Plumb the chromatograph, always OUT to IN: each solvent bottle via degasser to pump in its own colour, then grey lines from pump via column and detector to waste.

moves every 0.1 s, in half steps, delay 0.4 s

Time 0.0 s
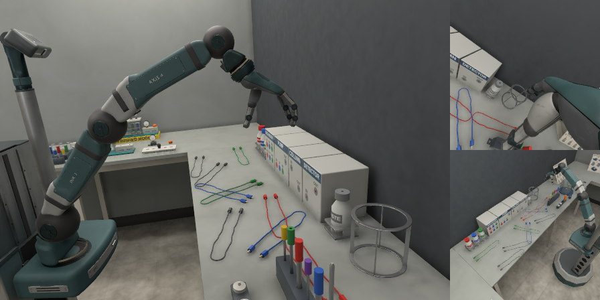C518 R525547449500600501600500496096t515488623i521606624m504606625e419540448

hold
R500496500
R500490500e500490500
R500480500e498476500
R500466500e496462501
R500458500e500458500
R500450500e506460499
R500444500e514466499
R500446500e512464500
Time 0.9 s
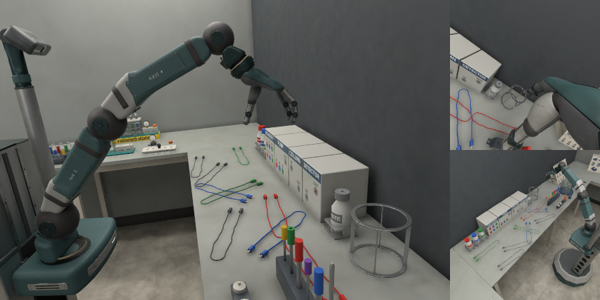C518 R525543449500600501600500496096t515488623i521606624m504606625e419536448

R500454500e504458499
R500458500e500456500
R500460500e496454501
R500458500e498456500
R500458500e498456500
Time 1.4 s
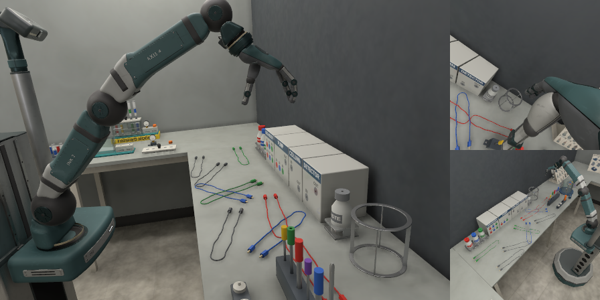C518 R525529449500600501600500496096t515488623i521606624m504606625e421526448

R500458500e500458500
R502460500e500458500
R500458498e500458500
R500456498e502458500
R500456500e502458500
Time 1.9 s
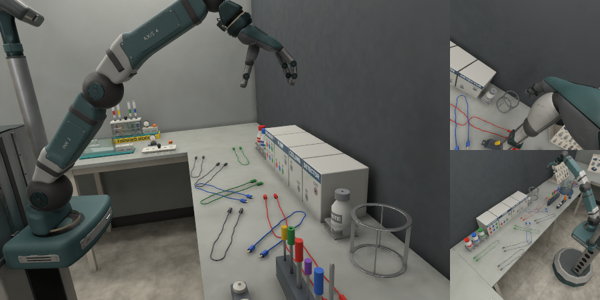C518 R525518449500600501600500496096t515488623i521606624m504606625e421515448

R500458500e500456500
R500458500e500458500
R500458500e498456500
R500456500e500456500
R500456500e500456500
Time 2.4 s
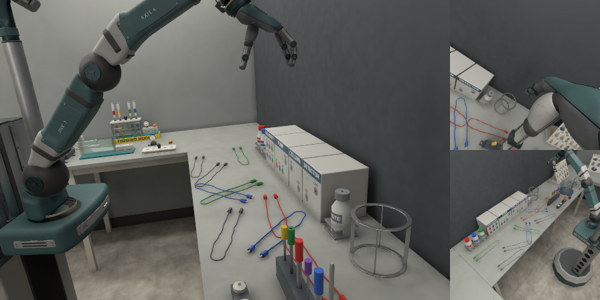C518 R525507449500600501600500496096t515488623i521606624m504606625e421504448

R500458500e498456500
R500466500e488448500
R500476500e484452501
R500488500e490472500
R500496500e498494500
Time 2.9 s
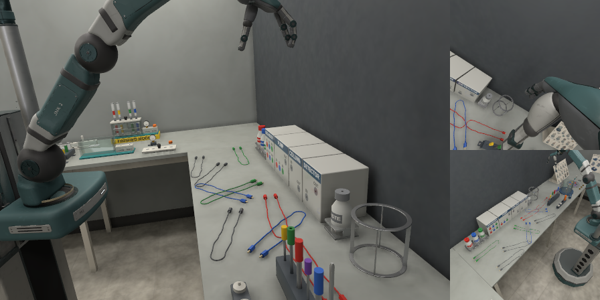C518 R525496449500600501600500496096t515488623i521606624m504606625e421493448

hold
hold
hold
hold
Ri499500500m500491500
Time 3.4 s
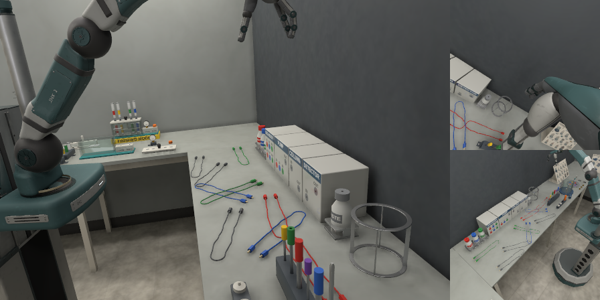C518 R525493449500600501600500496096t515488623i521606624m504606625e419486448

Ri497500500m500470494
Ri495500500m501448474
Ri495500500m502450454
Rm502471458
Rm501491476
hold
Rm500500498
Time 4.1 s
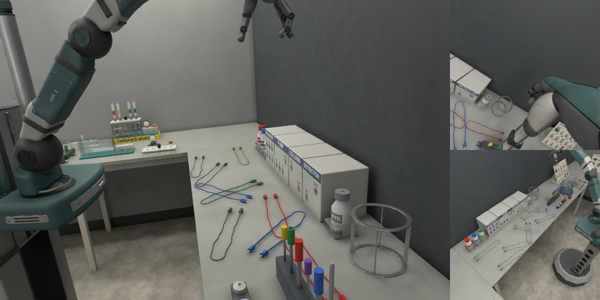C518 R525493449500600501600500496080t515488623i517605624m505561609e419486448

R500500498t500502501i500496501m500500499
R501506482502504500500t500512502i500490502
R500514457502512500500t500512501i500490501
R501524429504518497500t500513501
R501532408506524497500i500495500
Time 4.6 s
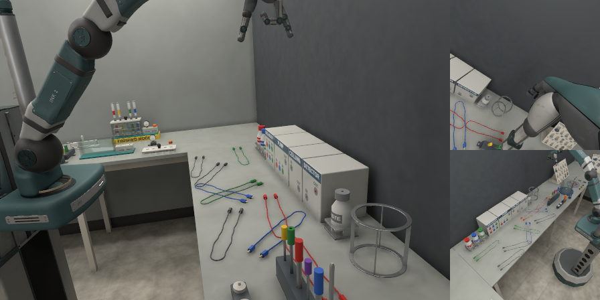C518 R525493449500600501600500496071t515488623i515604624m506544575e419486448

R501536396506528497500t500499500i500492501m500500499
R500538392506528497500t500491498i500498500m500500499
R498538391505528495500t500498499i500499500m501500500
R494538391505528495500t500500499m500500501
R486538393505528495500t500502499
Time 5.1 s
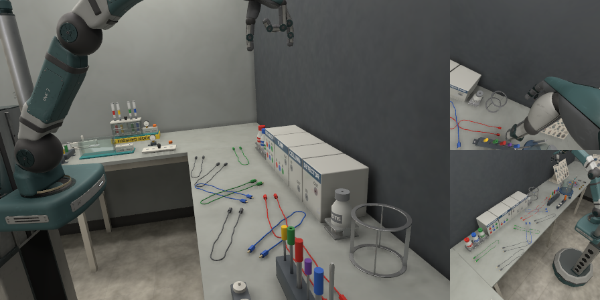C518 R525500431502600505598499479049t515503626i515591626m506544574e414483443

R478540394505528495500t500503500
R470540396505526495500t500505500i500494500
R466540396505526495500t501523500i502476499m500500497
R464540397505526495500t500502500i500499500m500500499
R460540398505528495500t499495500i499509500
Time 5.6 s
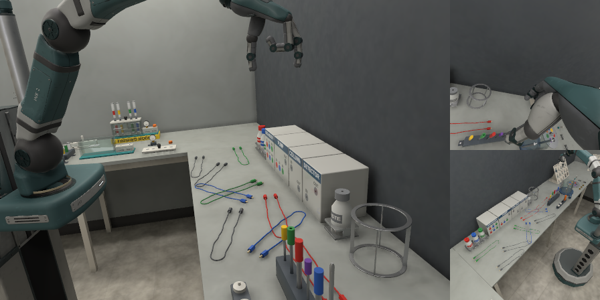C518 R523510404508599509589497455051t515501624i515590626m506544575e410481436

R455540401505528495500t499490499m500500501
R449542404503526493500m500500501
R444542407503526493500
R438542410503526495500
R433542415503526495500
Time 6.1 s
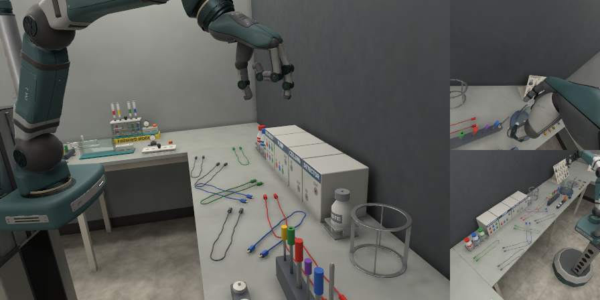C518 R514520379515598511575496434046t515505625i515588626m506544574e404480430

R429542418503528493500
R428540420503528493500
R426542422503526493500
R421544427503526495500
R416544432503528493500
